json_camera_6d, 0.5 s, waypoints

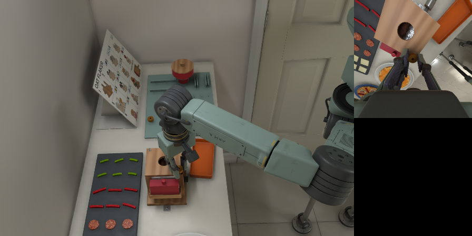R 5 136 998, 5 68 73, 84 -42 34, 20. Camera 1728, -5 -69 -73
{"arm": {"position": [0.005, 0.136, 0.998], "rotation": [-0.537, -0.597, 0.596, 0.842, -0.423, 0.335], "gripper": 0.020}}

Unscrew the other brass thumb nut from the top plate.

{"arm": {"position": [0.004, 0.136, 0.994], "rotation": [-0.541, -0.592, 0.598, 0.840, -0.422, 0.342], "gripper": 0.036}}
